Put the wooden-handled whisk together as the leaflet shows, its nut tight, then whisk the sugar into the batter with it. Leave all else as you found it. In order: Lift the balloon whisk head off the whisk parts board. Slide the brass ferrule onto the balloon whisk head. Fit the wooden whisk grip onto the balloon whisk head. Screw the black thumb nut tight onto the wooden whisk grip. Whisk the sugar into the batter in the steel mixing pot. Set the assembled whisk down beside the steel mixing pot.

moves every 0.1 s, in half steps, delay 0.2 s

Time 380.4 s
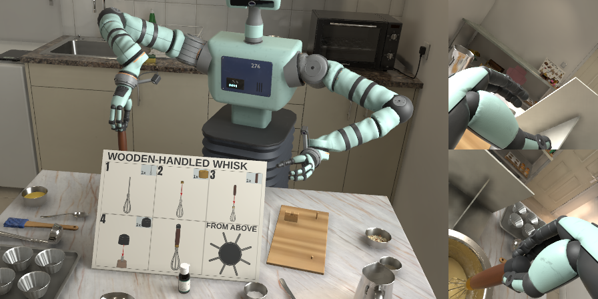C525 R435630562500600499467499405018t514523604i518553605m504554605e412572652 L552648537410505458458505591050t513492604i518429605m504429605e646619594

hold
hold
R525494529502498500500
R555496550t500518494
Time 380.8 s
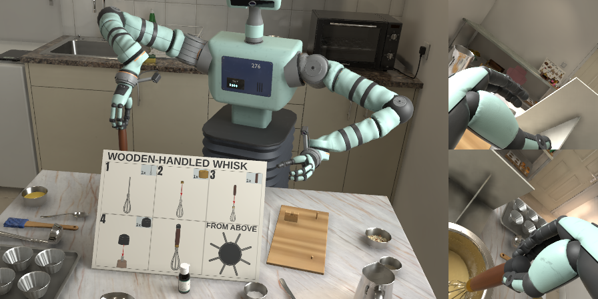C525 R435630564500600499467499405018t514523604i518553605m504554605e411572654 L552648536410505458458505591050t513492604i518429605m504429605e645619594

R571496530
R576496498
R561498462e534488439
R538498437
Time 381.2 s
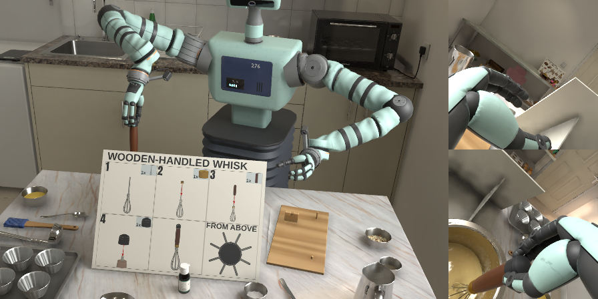C525 R444630570500600500468500405018t513523604i518553605m504554605e412570654 L552648537410505458458505591050t513492604i518429605m504429605e645619594

R504496434
R470496443
R443494468
R430494496
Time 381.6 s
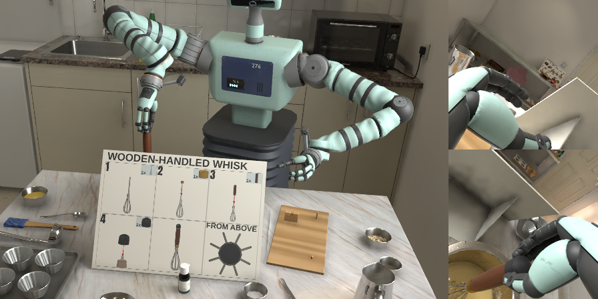C525 R453630558500600501468501405018t513523604i518553605m504554605e419569641 L553648536410505458458505591050t513492604i518429605m504429605e645619594

R439494528
R458496551
R490496560
R520496559
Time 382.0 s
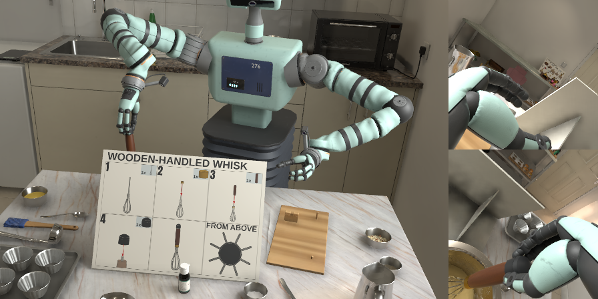C525 R440630556500600501468501405018t512523604i518553605m504554605e415571645 L552648537410505458458505591050t513492604i518429605m504429605e645619594

R545496539
R560496516
R557496484
R545498457
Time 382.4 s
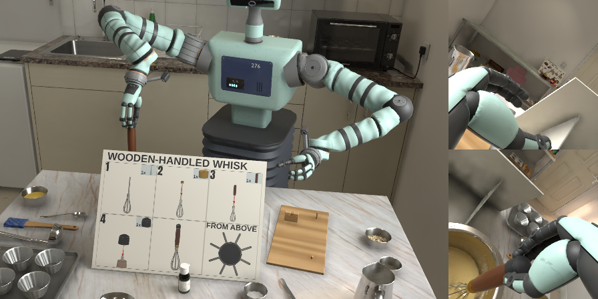C525 R443630567500600500468500405018t512523604i518553605m504554605e412570652 L552648537410505458458505591050t513492604i518429605m504429605e645619594

R516498444
R484496443
R453496461
R434496486
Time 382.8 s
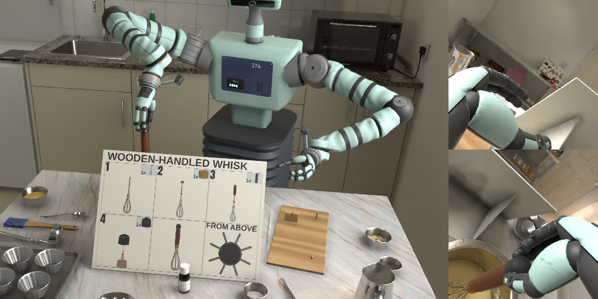C525 R452630559500600501468501405018t512523604i518553605m504555605e418570642 L553648537410505458458505591050t513492604i518429605m504429605e645619594

R433496522t503518494
R446496550
R478494567
R512494572
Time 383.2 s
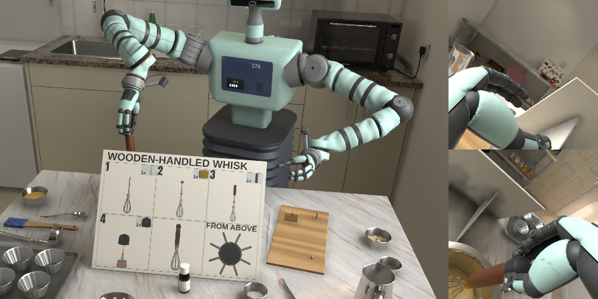C525 R440630555500600501468501405018t512523604i518553605m504554605e415572644 L552648537410505458458505591050t513492604i518429605m504429605e645619594

R546496557
R569498532
R576498494
R569496460
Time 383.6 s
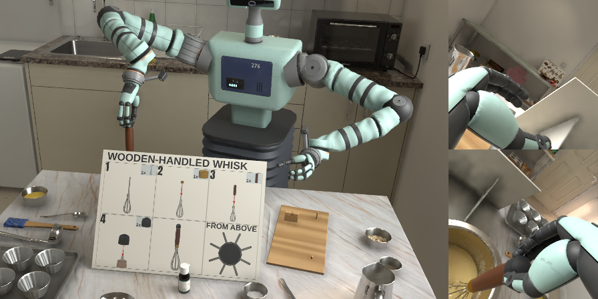C525 R441630569500600500468500405018t513523604i518553605m504554605e411571655 L552648537410505458458505591050t513492604i518429605m504429605e645619594

R540496435e540496431
R506496424
R466496433
R433496452
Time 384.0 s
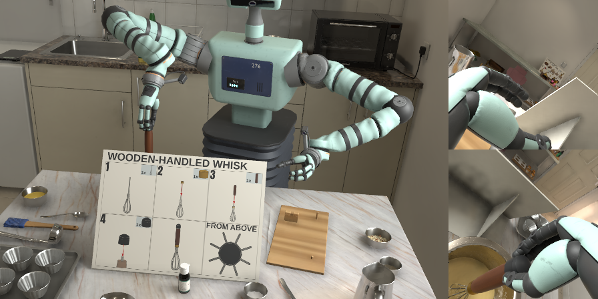C525 R454630562500600501468501405018t514523604i518553605m504554605e418569642 L553648537410505458458505591050t513492604i518429605m504429605e645620594

R416496489
R415494527498500500500t501517495
R438494560
R470496581
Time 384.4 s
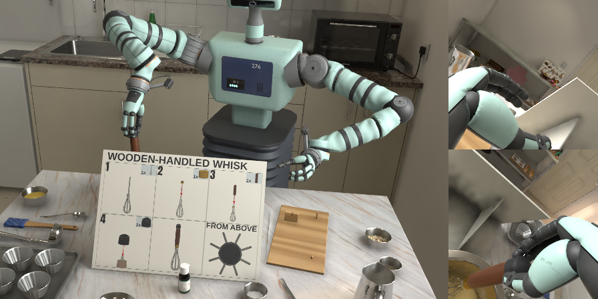C525 R443630551500600501468501405018t514523604i518553605m504554605e418572640 L553648536410505458458505591050t513492604i518429605m504429605e645619594

R508496582
R542496571
R567496544
R580498514
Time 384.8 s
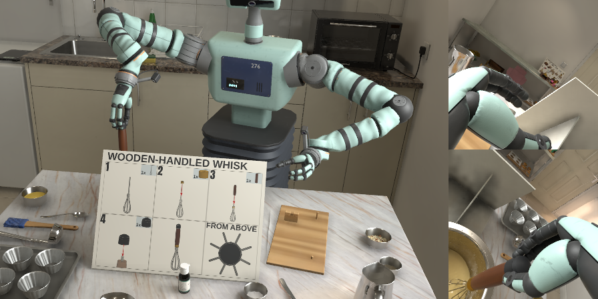C525 R436630566500600500468500405018t513523604i518553605m504554605e410572655 L552648537410505458458505591050t513492604i518429605m504429605e646619594

R577498478
R561496452
R534496437
R506496430
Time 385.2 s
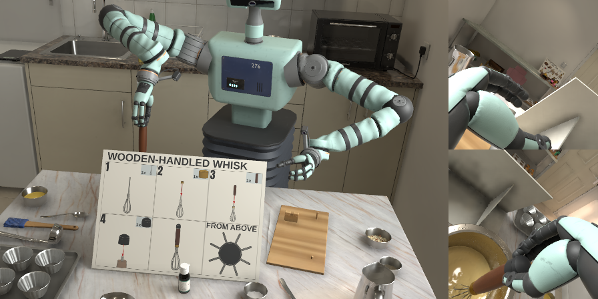C525 R451630569500600500468500405018t513523604i518553605m504554605e414570650 L552648537410505458458505591050t513492604i518429605m504429605e645620594

R474496435
R447496450
R433496476
R426496500
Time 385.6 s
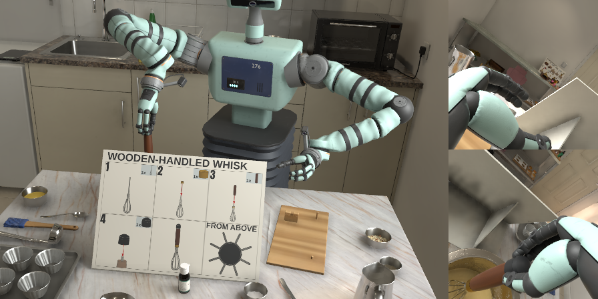C525 R453630554500600502468502405018t513523604i518553605m504554605e420571638 L553648536410505458458505591050t513492604i518429605m504429605e645619594

R431496526
R445496548
R468494563
R488496566t500518494i499491497
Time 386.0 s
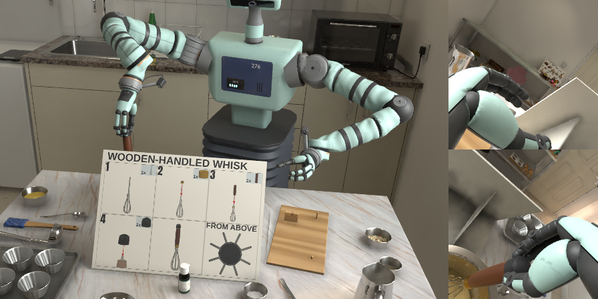C525 R438630553500600501468501405018t513523604i518553605m504554605e415574643 L552648537410505458458505591050t513492604i518429605m504429605e646619594

R499496544
hold
hold
hold
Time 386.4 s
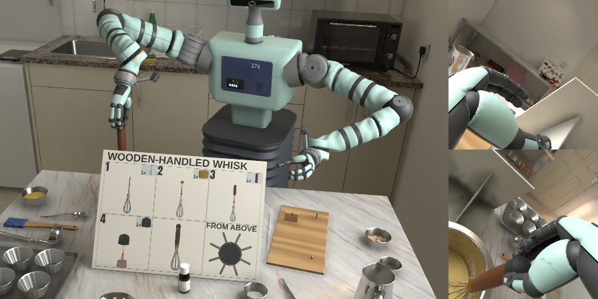C525 R434630565500600500468500405018t513523604i517553605m504554605e410573654 L552648537410505458458505591050t513492604i518429605m504429605e646619594

hold
hold
hold
hold
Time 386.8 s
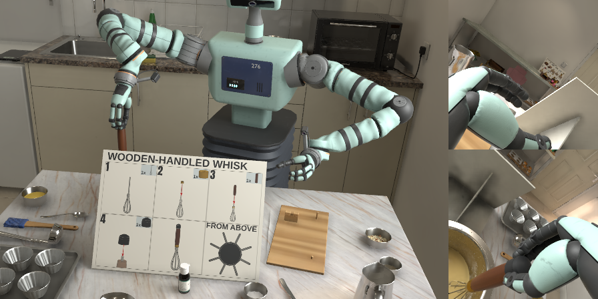C525 R434630564500600501468501405018t512523604i517553605m504554605e410573654 L552648537410505458458505591050t513492604i518429605m504429605e645619594

R506496508
R516496510
R536496507e510488486
R554496498
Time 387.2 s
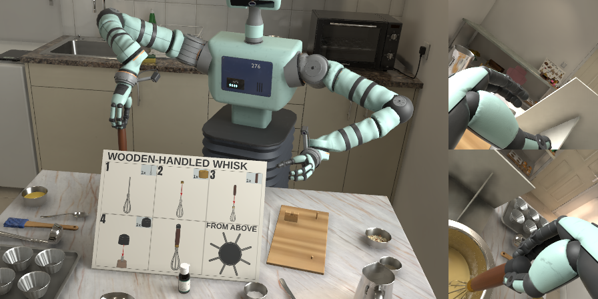C525 R435630565500600501468501405018t512523604i517553605m504554605e410573654 L552648537410505458458505591050t513492604i518429605m504429605e645619594

R565494478
R563496460
R548496449
R528496451
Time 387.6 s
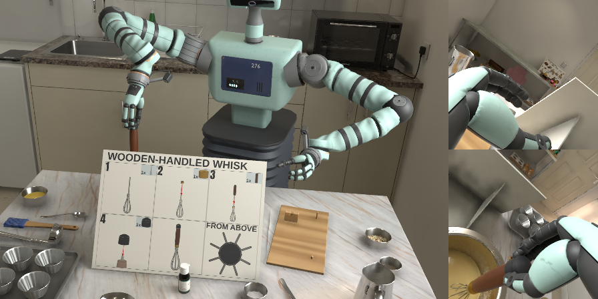C525 R445630564500600501468501405018t512523604i517553605m504554605e414571648 L552648537410505458458505591050t513492604i518429605m504429605e645619594

R501496466
R478496487
R461496517
R455496543
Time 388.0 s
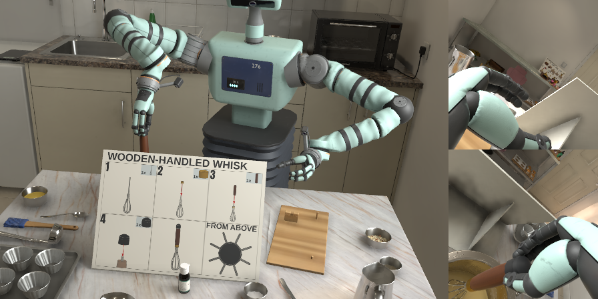C525 R451630553500600501468501405018t512523604i517553605m504555605e420571638 L553648536410505458458505591050t513492604i518429605m504429605e645619594

R462496563
R474496573
R494496570
R512496556
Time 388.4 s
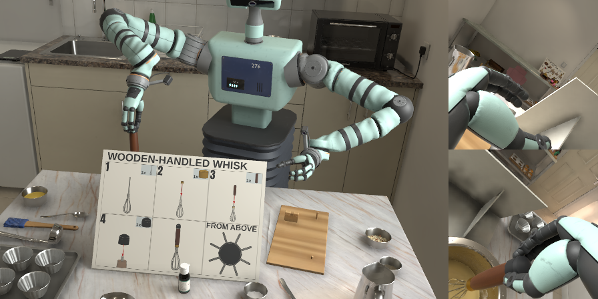C525 R443630560500600500468500405018t512523604i517553605m504555605e414572647 L552648537410505458458505591050t513492604i518429605m504429605e646619594

R523496527
R528496497
R523496467
R512496442
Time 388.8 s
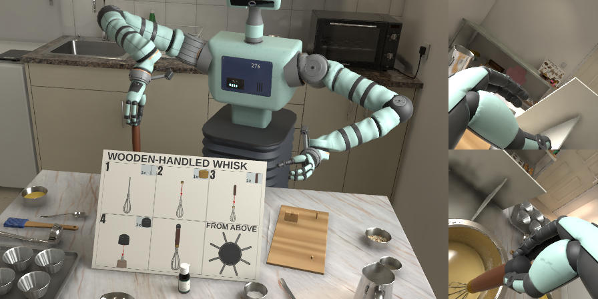C525 R444630571500600500468500405018t512523604i517553605m504555605e411571655 L552648537410505458458505591050t513492604i518429605m504429605e645619594

R494498432
R478498433
R464496449
R459494471
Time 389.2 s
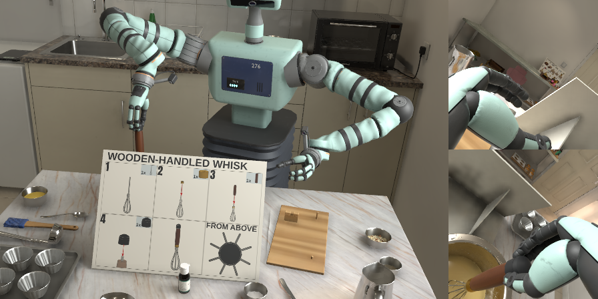C525 R447630560500600501468501405018t512523604i517553605m504555605e415571645 L552648537410505458458505591050t513492604i518429605m504429605e645619594

R466496501
R483496528
R507494548t502517494i500491497m500491496
R528496559
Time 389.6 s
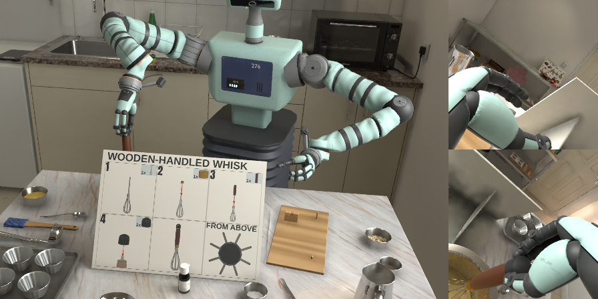C525 R439630553500600501468501405018t512523604i517553605m504555605e416574642 L552648537410505458458505591050t513492604i518429605m504429605e645619594

R550496554
R563496542
R559496522
R548498501
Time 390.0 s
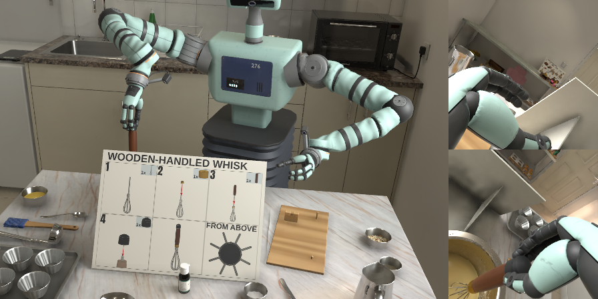C525 R445630564500600500468500405018t513523604i518553605m503554605e413572649 L552648537410505458458505591050t513492604i518429605m504429605e646619594

R524498485
R495496472
R463496471
R441496478
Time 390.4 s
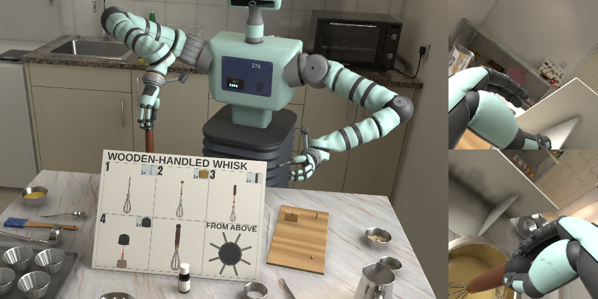C525 R454630564500600501468500405018t513523604i518553605m503554605e416570644 L553648537410505458458505591050t513492604i518429605m504429605e645619594

R426496494
R426496508
R443496522
R465496533e487494534
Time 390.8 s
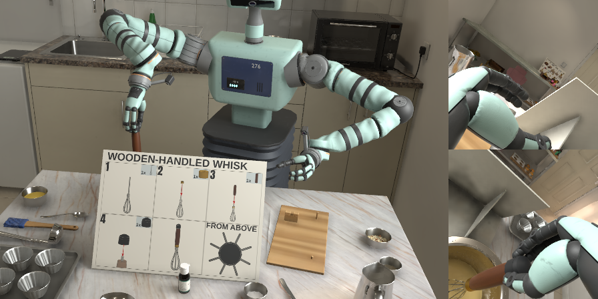C525 R443630559500600501468501405018t513523604i518553605m503554605e414573646 L552648537410505458458505591050t513492604i518429605m504429605e645619594

R497496530e495490520
R529496521e502496500
R554496504500502500500e513494476
R567496484
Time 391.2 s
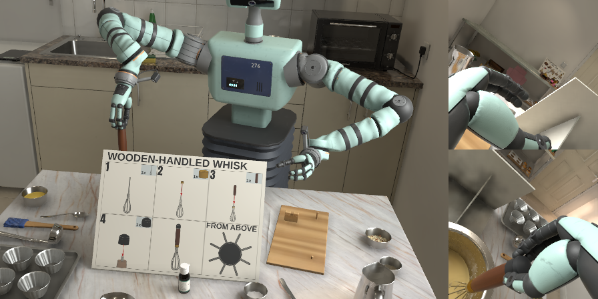C525 R435630564500600500468500405018t513523604i518553605m503554605e411572653 L552648537410505458458505591050t513492604i518429605m504429605e645619594

R565496466
R555496456
R533496455
R507496462
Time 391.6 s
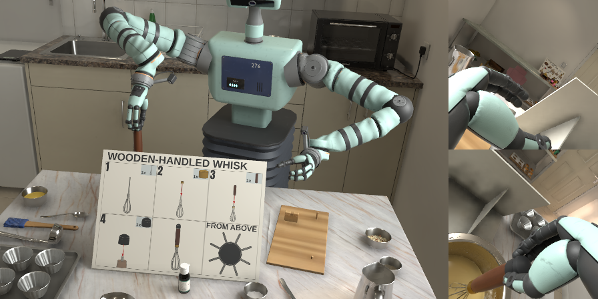C525 R448630561500600501468501405018t513523604i518553605m503554605e415571645 L552648537410505458458505591050t513492604i518429605m504429605e645619594

R480496485
R462496509
R453496537
R456496559
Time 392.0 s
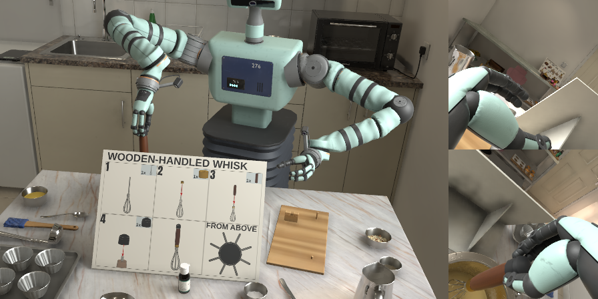C525 R451630553500600501468501405018t513523604i518553605m503554605e419572638 L553648536410505458458505591050t513492604i518429605m504429605e645619594

R470496571
R486496572
R504496556
R521496535
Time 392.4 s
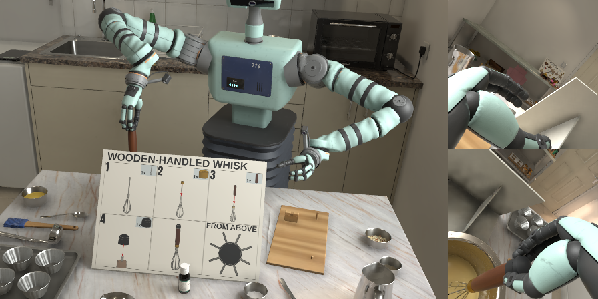C525 R442630564500600500468500405018t513523604i518553605m503554605e412572650 L552648537410505458458505591050t513492604i518429605m504429605e645619594

R528496503
R527496471
R518498445
R502498432
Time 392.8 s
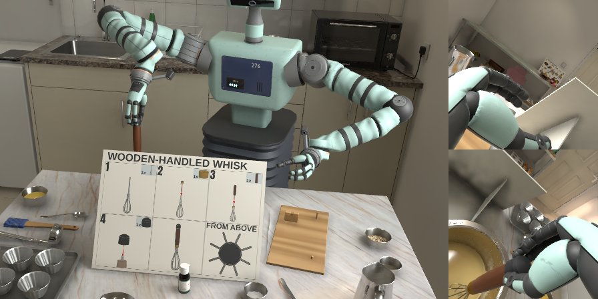C525 R445630571500600500467500405018t513523604i518553605m503554605e411571654 L552648537410505458458505591050t513492604i518429605m504429605e645619594

R484496433
R470496443
R463496467
R464494493
